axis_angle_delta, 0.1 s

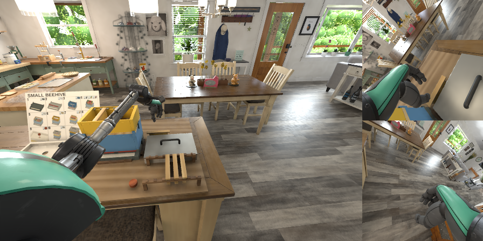R 366 -405 1350, 0 0 -100, 100 -1 0, 34, tips 15 22 124, 21 72 125, 4 72 125, -13 72 122, -27 74 109. L 595 521 1090, 1 6 -100, -99 -16 -2, 32, tips 15 -23 125, 23 -70 126, 6 -70 125, -10 -40 66, -22 -39 59. Base. Head 31 32. Camera 79 47 1503, 72 44 -53, 52 -85 0

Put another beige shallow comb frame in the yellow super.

right position: 0.0 0.0 0.0; gripper: 3.4; thumb: 0.0 0.0 0.0; middle: 0.0 0.0 0.0; ring: 0.0 -0.1 0.0; little: 0.0 0.0 0.0
left position: 0.3 0.4 -2.5; rotation: -0.12 -0.01 0.99 8.6; gripper: 3.2; thumb: 0.0 0.0 0.0; index: 0.0 0.0 0.0; middle: 0.0 0.0 0.0; ring: 0.0 0.0 -0.1; little: 0.1 -0.1 -0.1
base: 0.0 0.0 0.0
head: -0.1 0.0
